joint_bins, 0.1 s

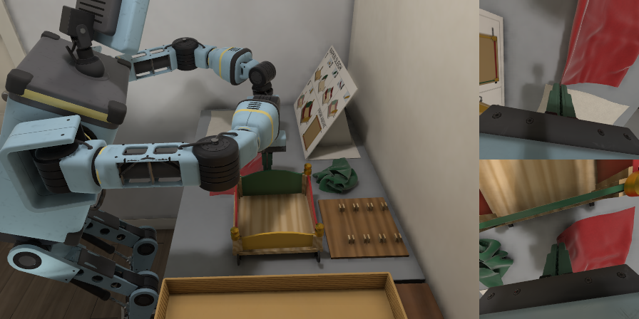R joints 120 19 -94 80 -90 85 -16, 570 -79 843, -1 0 -100, -97 22 1, 2. L joints 122 23 -98 70 94 -84 -55, 620 151 845, -1 0 -100, -98 21 1, 2. Torso joints 353. Base. Camera 351 -964 1527, 12 81 -58, 98 -20 -7

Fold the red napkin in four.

128 128 128 128 127 128 128 4 128 128 128 128 127 129 127 2 128 128 128 128
